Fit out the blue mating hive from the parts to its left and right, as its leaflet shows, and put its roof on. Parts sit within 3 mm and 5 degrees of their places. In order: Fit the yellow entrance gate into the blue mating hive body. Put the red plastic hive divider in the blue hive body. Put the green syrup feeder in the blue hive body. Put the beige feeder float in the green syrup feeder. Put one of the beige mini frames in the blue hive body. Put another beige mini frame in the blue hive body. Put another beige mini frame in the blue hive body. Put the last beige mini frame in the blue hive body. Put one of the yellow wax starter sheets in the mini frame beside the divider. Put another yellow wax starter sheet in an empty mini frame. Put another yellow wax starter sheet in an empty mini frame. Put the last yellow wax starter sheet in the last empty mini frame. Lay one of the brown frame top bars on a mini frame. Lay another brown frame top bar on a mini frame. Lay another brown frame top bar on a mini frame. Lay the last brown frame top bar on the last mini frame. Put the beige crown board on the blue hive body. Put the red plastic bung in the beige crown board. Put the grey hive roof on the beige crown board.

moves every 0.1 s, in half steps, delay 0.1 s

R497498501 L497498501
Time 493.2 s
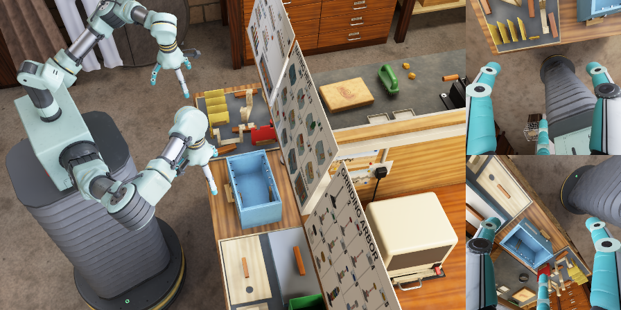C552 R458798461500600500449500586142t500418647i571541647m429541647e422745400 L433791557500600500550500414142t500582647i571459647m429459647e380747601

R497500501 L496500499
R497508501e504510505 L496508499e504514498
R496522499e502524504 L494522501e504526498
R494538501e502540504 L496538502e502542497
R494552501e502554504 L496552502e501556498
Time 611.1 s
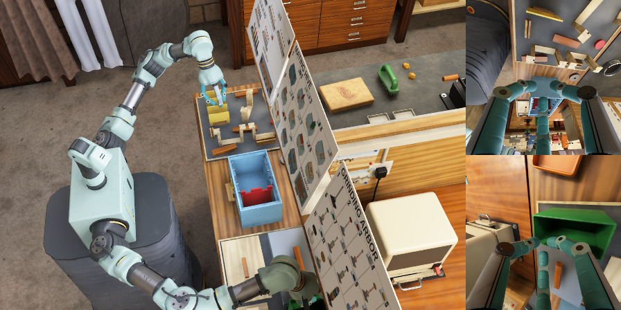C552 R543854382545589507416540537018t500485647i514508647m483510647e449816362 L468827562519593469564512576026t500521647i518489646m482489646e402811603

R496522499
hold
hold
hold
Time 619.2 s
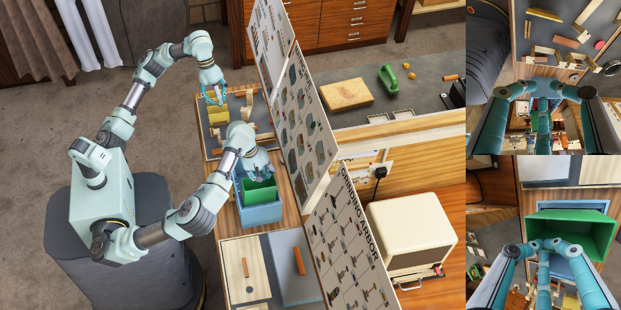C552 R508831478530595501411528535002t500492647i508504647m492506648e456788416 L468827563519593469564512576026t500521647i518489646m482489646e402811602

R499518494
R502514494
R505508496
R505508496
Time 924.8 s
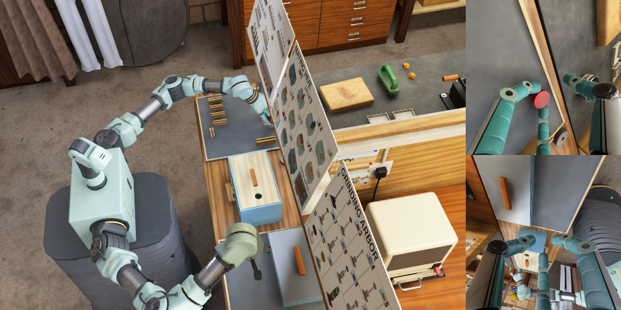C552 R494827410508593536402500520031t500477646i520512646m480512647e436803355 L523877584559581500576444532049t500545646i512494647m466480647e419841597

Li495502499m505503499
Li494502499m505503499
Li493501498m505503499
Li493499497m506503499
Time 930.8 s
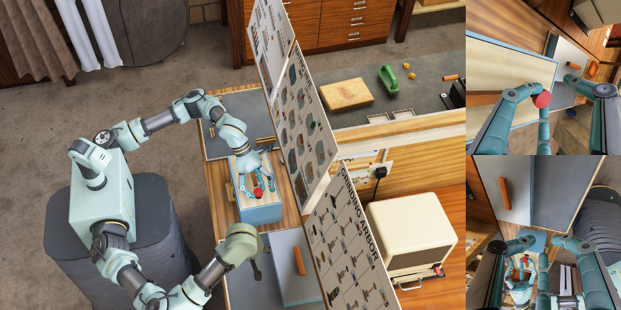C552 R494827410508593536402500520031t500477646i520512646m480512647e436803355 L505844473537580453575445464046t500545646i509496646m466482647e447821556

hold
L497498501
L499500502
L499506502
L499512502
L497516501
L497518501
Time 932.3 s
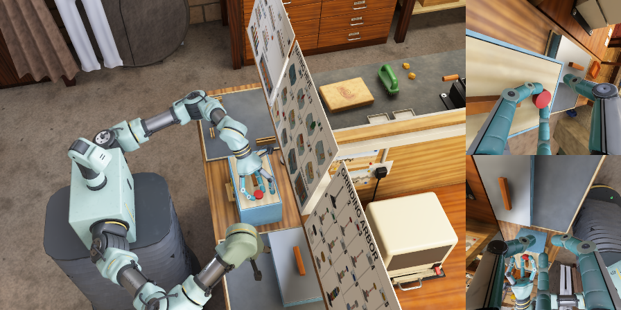C552 R494827410508593536402500520031t500477646i520512646m480512647e436803355 L505847473537580453575445464047t500545646i510496646m466482647e447823557

Li503492501m506497499
Li502492501m506498499
Li500493502m506500500
Li498493503m506502500
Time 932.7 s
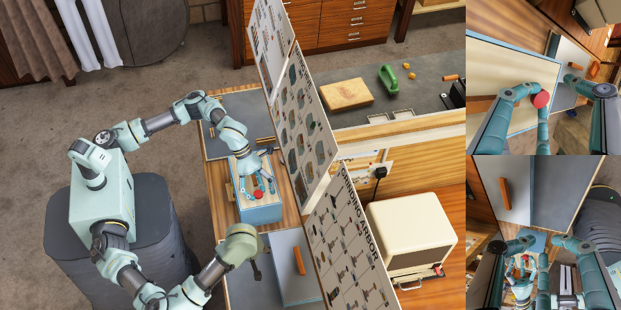C552 R494827410508593536402500520031t500477646i520512646m480512647e436803355 L505847473537580453575444464049t500545646i512493646m468479646e447823556

Li495496502m505504500
Li494496501m505505500
Li498494500m498500500
Li502492499m495496500
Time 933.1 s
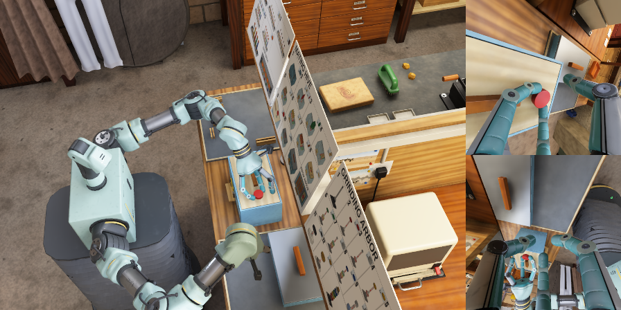C552 R494827410508593536402501520031t500477646i520512646m480512647e436803355 L505847473537580453575444464047t500545646i510494648m466481648e447823557

Li504491499m493492498
Li505492499m493490498
Li507494500m493488498
Li510495502m495489499
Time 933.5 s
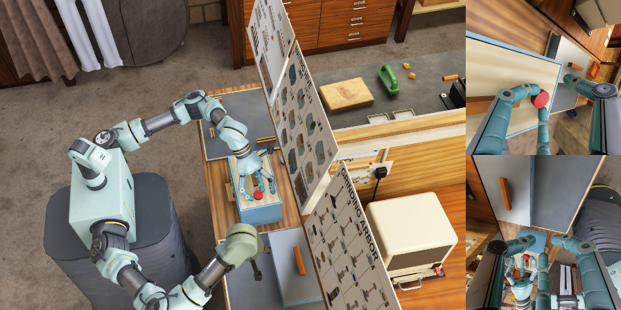C552 R494827410508593536402500520031t500477646i520512646m480512647e436803355 L505847473537580453575444464054t500545646i511491645m461476646e447823556

Li512497504m499492501
Li509502504m504497503
Li504506502m508501503
L498506503i498508501m507502503
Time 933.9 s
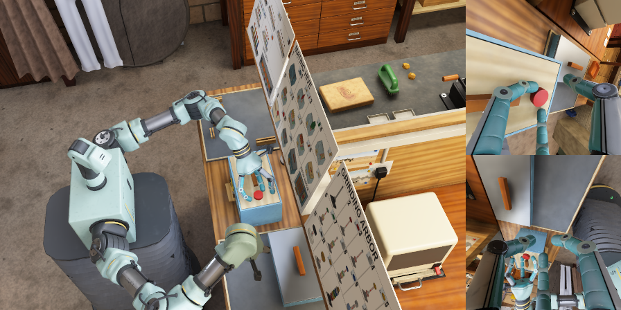C552 R494827410508593536402501520031t500477646i520512646m480512647e436803355 L505846473537580453575444464059t500545646i517492646m459472647e447823556

Li493500500m505505500
Li494497500m507507498
L502506501501498498500i497496500m507507498
Li500498500m508505497
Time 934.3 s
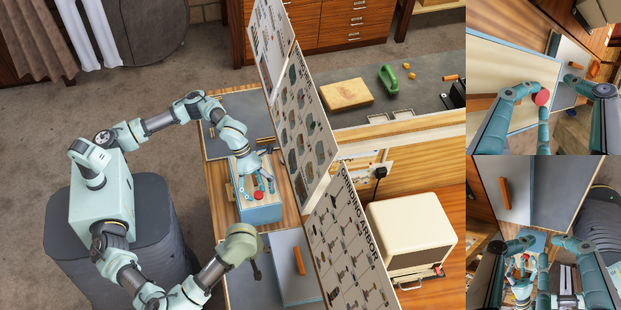C552 R494827410508593536402500520031t500477646i520512646m480512647e436803355 L505847473536580453575445464051t500545646i512494646m463479647e447823557

Li504496501m505501498
Li506494502m502497499
Li508492503m497492501
Li509490504m494490502
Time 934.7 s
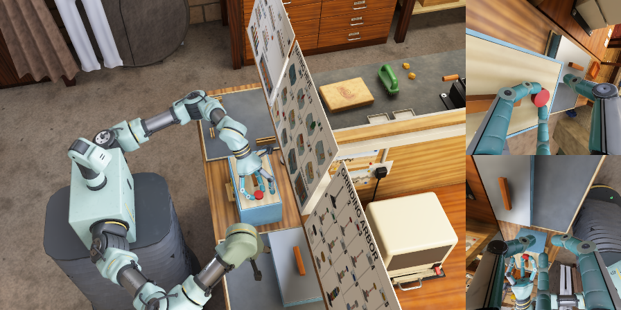C552 R494827410508593536402500520031t500477646i520512646m480512647e436803355 L505847473537580453575444464049t500545646i512494645m468479645e447823557

Li509489505m493491502
Li511489503m488490500
Li510492502m487491499
Li508494500m488493498
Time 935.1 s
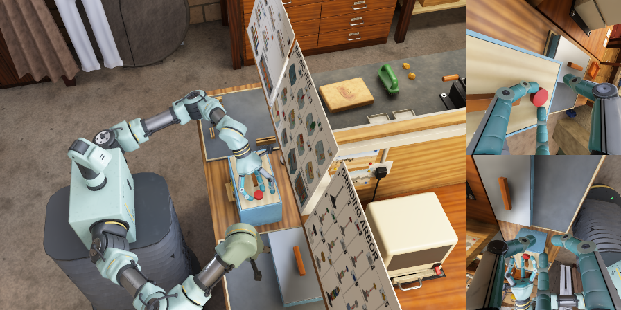C552 R494827410508593536402501520031t500477646i520512646m480512647e436803355 L505847473537580453575444464057t500545646i515491646m461473646e447823557

Li509494500m490494497
Li509495501m495498498
Li509496503m502502499
Li507497504m510506501
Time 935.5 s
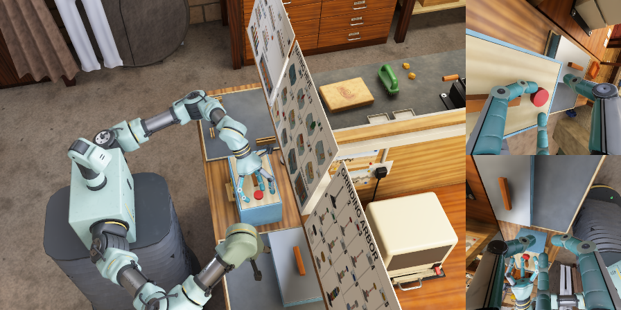C552 R494827410508593536402500520031t500477646i520512646m480512647e436803355 L505847473537580453575444464066t500545646i517491643m451468644e447823557

Li498501502
Li494502501
Li492502501
hold
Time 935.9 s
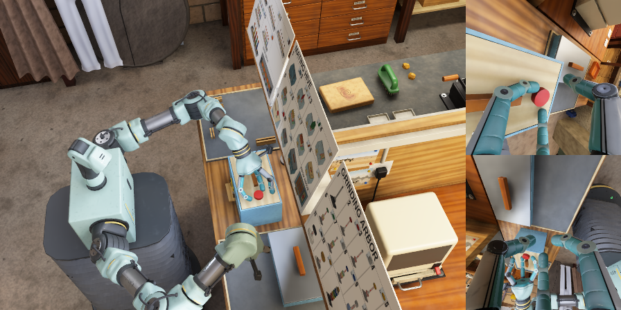C552 R494827410508593536402500520031t500477646i520512646m480512647e436803355 L505847473537580453575444464056t500545646i514493645m459474645e447823557

Li498498502
Li504497502
Li510495501
Li507497499
Rt500493501i506503500m508495500 Li508497499
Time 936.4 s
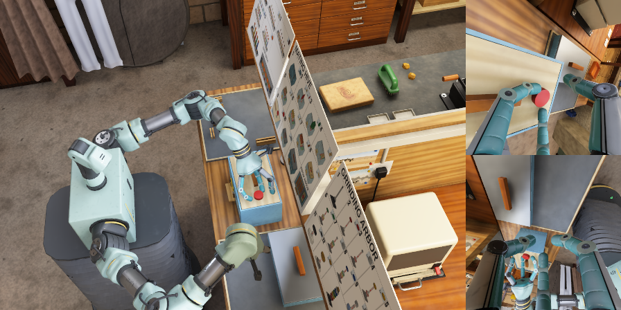C552 R494827410508593536402500520031t500477646i520512646m480512647e436803355 L505847473537580453575445464054t500545646i511493645m460475645e447823557

Rm515491493 Li508496499
Rm515491492 Li509495501
Rm515492492 Li509494504
Rm514492490 Li503496504
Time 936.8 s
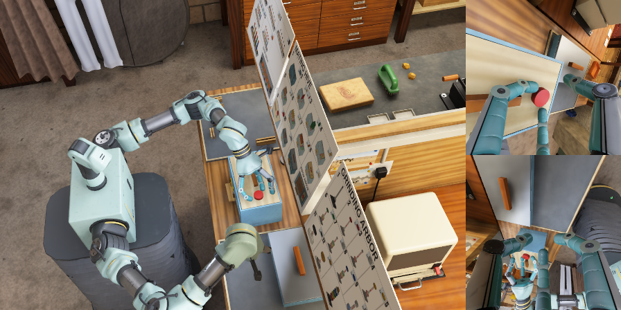C552 R494827410508593536402500520029t500471647i525514647m492505642e436803355 L505847473537580453575445464058t500545646i517492642m460475645e447823557

Rm513493489
Rm512493489 Li494501502
Rm509495490 Li492502501
Rm506496491 Li491501501
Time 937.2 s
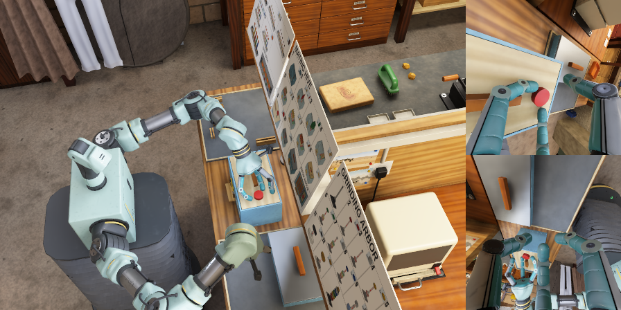C552 R494827410508593536402501520029t500470647i526515647m507496631e436803355 L505847473537580453575444464057t500545646i516492644m461475645e447823557

Rm504498493 Li495498501
Rm502499494 Li501497501
Li508495501
Li508497500
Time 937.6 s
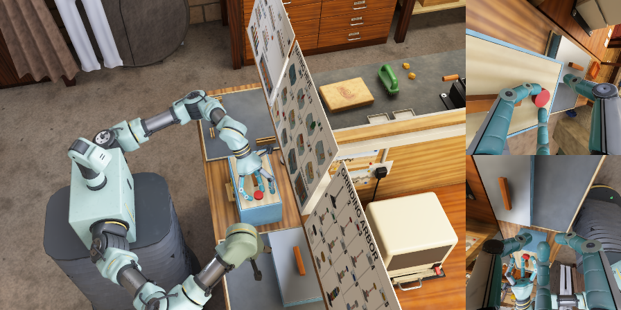C552 R494827410508593536402500520034t500470647i526515647m513493622e436803355 L505847473537580453575445464053t500545646i510493645m461475645e447823557

Li508498499
Rt500501499 Li510498499
Rt500502498 Li511497501
Rt500503497 Li511496503
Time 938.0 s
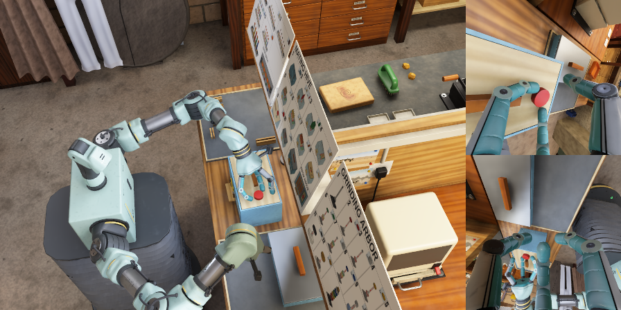C552 R494827410508593536402500520034t500470647i526515647m513492619e436803355 L505847473537580453575445464056t500545646i516492643m461475645e447823557

Rt500504497 Li505496504
R498498503t500504497
Rt500504497 Li495499502
Li490499501
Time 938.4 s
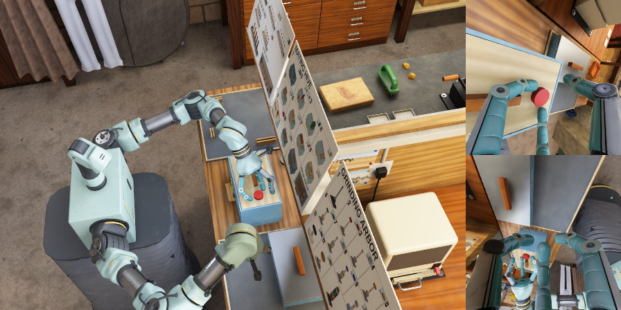C552 R494827410508593536402501520031t500474643i526515647m513492619e436803355 L505847473537580453575444464059t500545646i519493644m461475645e447823557

Rt500503497 Li489497501
Li489495501
Li497494502
R496496502 Li504494502
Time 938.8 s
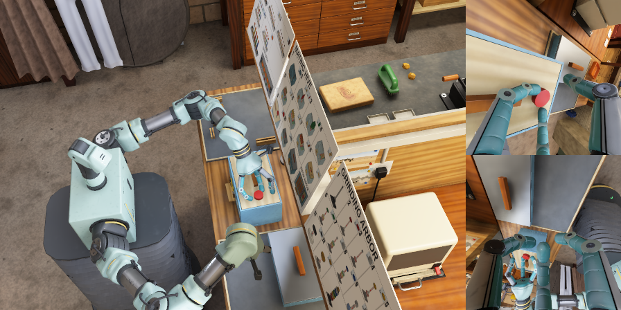C552 R494827410508593536402500520029t500478640i526515647m513492619e436803355 L505847473537580453575444464053t500545646i509492645m461475645e447823557

Li510497501
Li510502499
R505502503 L495494504i512505499
R517514506 L495478508
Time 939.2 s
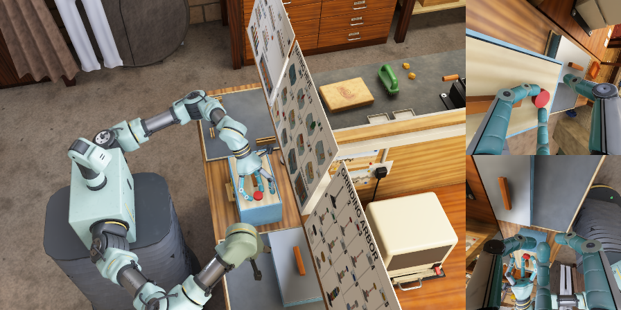C552 R494827410508593536402500520029t500479639i526515647m513492619e436803355 L505847473537580453575444464054t500545646i511492644m461475645e447823557

R532528509497494498500 L488460518i503497502
R542538513493484493500 L480444530i498496502
R546542513489472488500 L470442554499496502500i497496502
R546542513484462485500 L457444584498490506500
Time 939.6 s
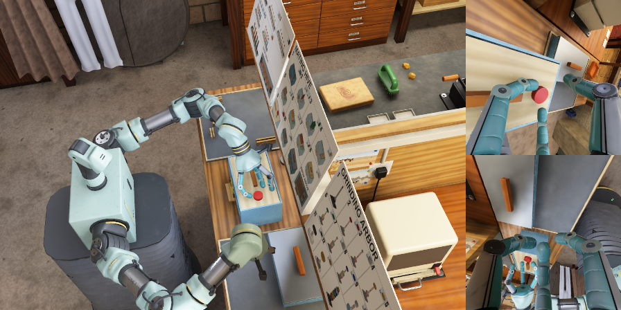C552 R498831411508593535402501518029t500479639i526515647m513492619e438804357 L504843475537580453575445464058t500545646i519492645m461475645e446821558

R545540512482456484500 L447452611496480514500
R542538513480454482500 L443458625494470520500
R539534513481452481500 L441466627494462524500e448488580
R536532511481454481500 L445472622494458527500
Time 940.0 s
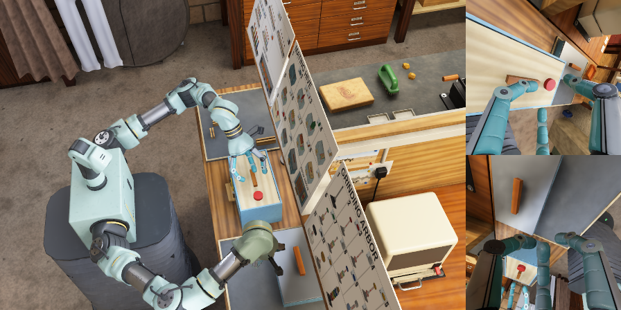C552 R505837412508595529401510496029t500479639i526515647m513492619e443804361 L497836489537581455580448472057t500545646i517491646m461475645e440817569

R534532510481454481500 L447478614495458530500
R532530509480454482500 L452482607495456530500
R532530509479452481500 L454482604493456529500
R532530509479452481500 L455484602493456529500
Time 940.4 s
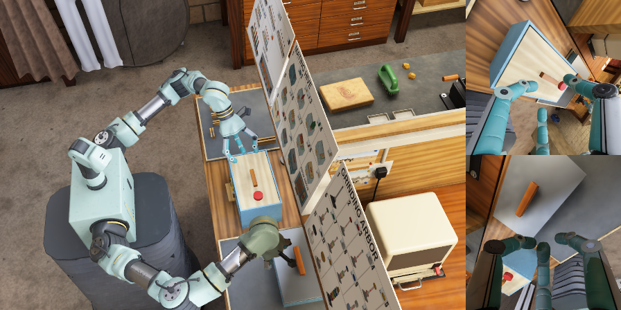C552 R511843414511597522406517471029t500479639i526515647m513492619e447805365 L490832507534585460591460492057t500545646i517491646m461475645e432815580

R532530509480452482500 L455484602493456529500
R532528509481454481500 L456486600493456529500
R532528509481454481500 L457486603493456529500
R532528509481454481500 L456488608493456529500
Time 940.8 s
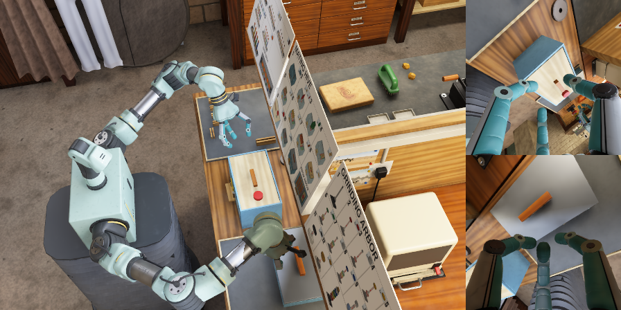C552 R517848415516598514418521446029t500479639i526515647m513492619e449805368 L483830523530588464595474516057t500545646i517491646m461475645e424813588

R534530510480452482500 L454486615493456529500
R535532508480452482500 L450486625495456530500
R537534510480454482500 L447486630494460527500
R539538509481454481500 L447488630496468521500
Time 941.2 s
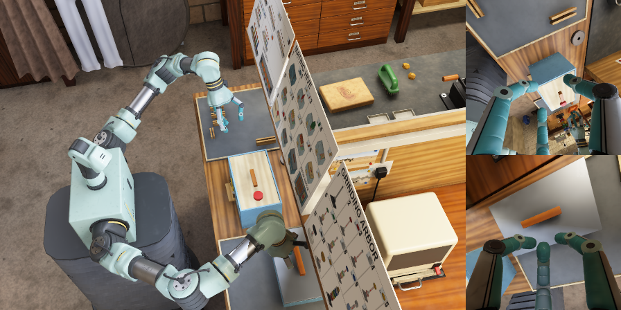C552 R523853416522597509436521426029t500479639i526515647m513492619e452807371 L477829540524591467592490538057t500545646i517491646m461475645e414812595

R541542510481456481500 L451490616497478515500
R544548509483458482500 L462492592
R541550507487466487500 L474494562
R534550506 L485496533
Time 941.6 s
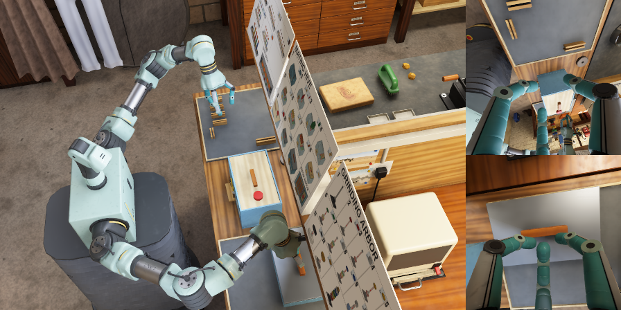C552 R529859417529595506458518411029t500479639i526515647m513492619e454810373 L469827558520593468586499551057t500545646i517491646m461475645e404811601

R524540504
R513524502
R504510501
hold
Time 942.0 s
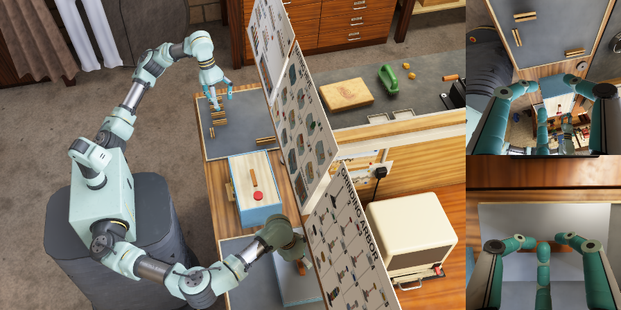C552 R534866418532595505467516407029t500479639i526515647m513492619e457814375 L468827563519593469585500552057t500545646i517491646m461475645e401811603

R496498499498500499500
hold
hold
R498498499
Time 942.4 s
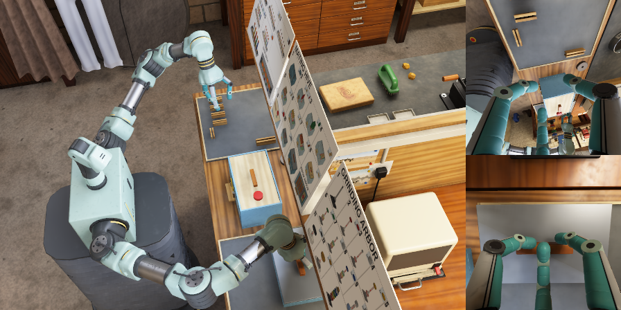C552 R534867418532595505467516407029t500479639i526515647m513492619e457814375 L468827563519593469585500552057t500545646i517491646m461475645e401811603

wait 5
R498498496 L498496496
hold
hold
L498498496
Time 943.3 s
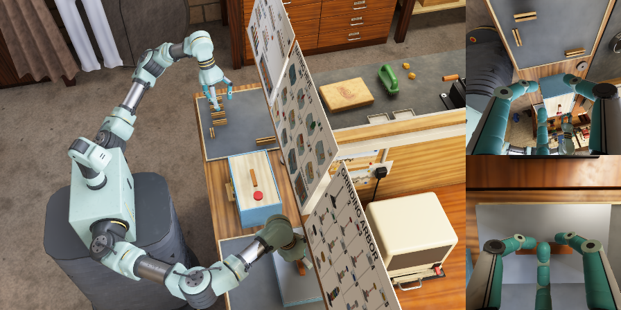C552 R534867418532595505467516407029t500479639i526515647m513492619e457814375 L468827562519593469585500552057t500545646i517491646m461475645e402811603

hold
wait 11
R497504498
R497512498
R498520499
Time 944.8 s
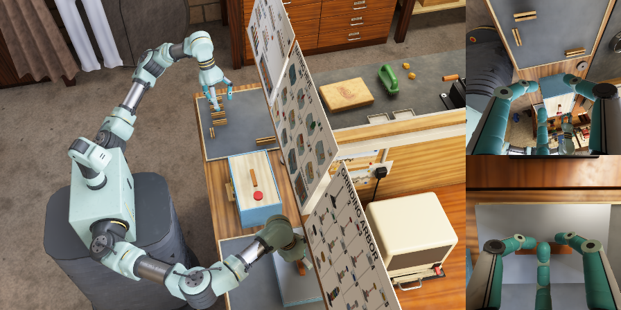C552 R534867418532595505467516407029t500479639i526515647m513492619e457814375 L468827562519593469585500552057t500545646i517491646m461475645e402811603

R498520499
R500514500t500501498
Rt500500497
R498502499t500499498
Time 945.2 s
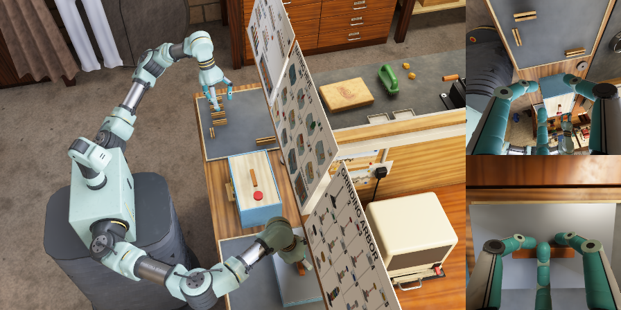C552 R535870418532595505467516407029t500478639i526515647m513492619e457816374 L468827562519593469585500552057t500545646i517491646m461475645e402811603

Rt500498498
Rt500500497m500499500
Rt500502497m501499501
R496498499t500505496
R489498498t500508495m500500502
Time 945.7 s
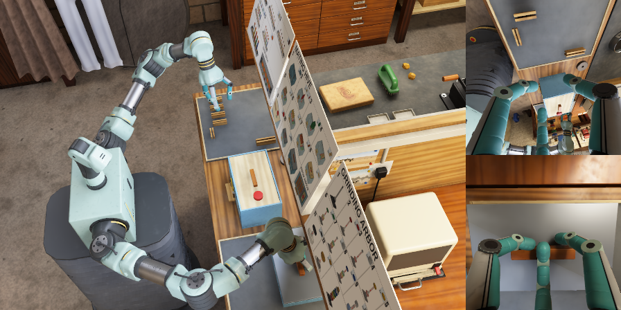C552 R535870418532595505467516407030t500478635i526515647m514492619e457816374 L468827562519593469585500552057t500545646i517491646m461475645e402811603

R478498497t500510495
R462496492t500510496m498501501
R449498491
R439498487
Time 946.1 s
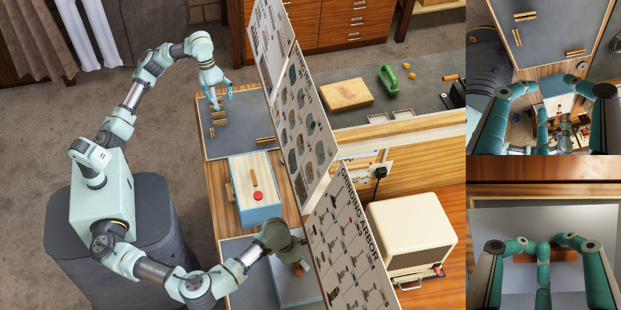C552 R532870417532595504467516407023t500487631i526515647m514492620e456816373 L468827562519593469585500552057t500545646i517491646m461475645e402811603

R436498489t500490508m500500499
R434498488t500491507
R437498490502500501500t500487508m499499499
R449490491t500489504
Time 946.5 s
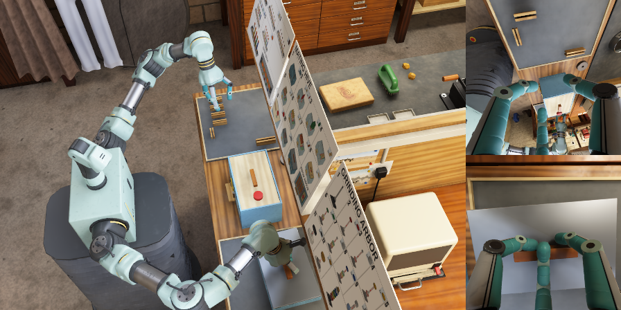C552 R522870416533594505467516407028t500480637i526515647m514492619e452815366 L468827562519593469585500552057t500545646i517491646m461475645e402811603

R466482494t500492501
R481470497t500499498m500500501
R491462499t500505499i499501500
R496468499t500507500i498502500
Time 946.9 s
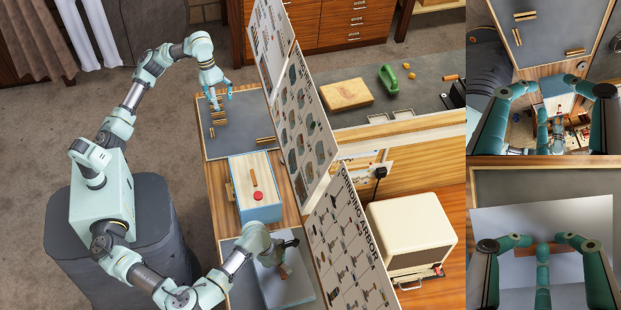C552 R517868415532595505467516407033t500473638i527514647m513492619e448815362 L468827562519593469585500552057t500545646i517491646m461475645e402811603

Rt500505500
Rt500503500i499500500
Rt500501500i501499500
R498496499
